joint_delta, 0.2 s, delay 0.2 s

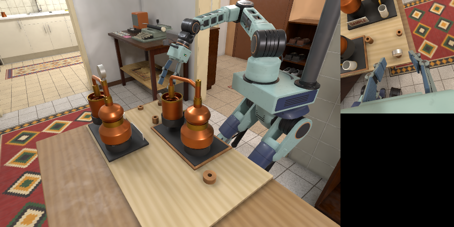R joints 115 77 94 134 100 -50 5, 404 -208 879, 53 15 -84, 27 -96 0, 70. Torso joints 285. Camera 666 660 1271, -26 -81 -53, -94 33 -5

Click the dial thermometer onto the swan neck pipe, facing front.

R493504478494482512511500
